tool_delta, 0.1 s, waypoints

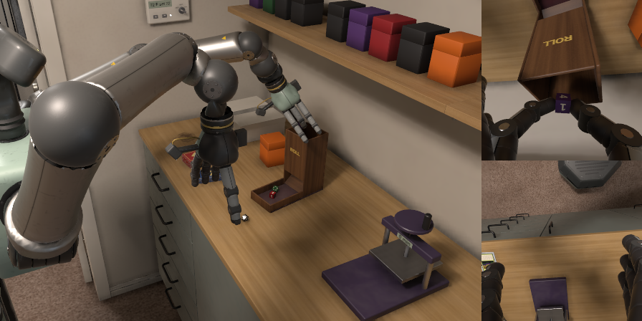R -44 510 742, 0 100 0, -44 0 90, 126, tips 0 -75 145, 23 74 147, 0 74 147, -23 74 147. L 181 600 1261, 51 84 15, -25 -2 97, 12, tips 0 17 145, 23 -86 142, 0 -13 146, -23 -87 141. Camera 1724, 0 50 86, 100 0 0

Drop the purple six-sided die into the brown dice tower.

R500500500i500500500m500500500 L500500502500500501488t500497499i500500500m500506498r500497498
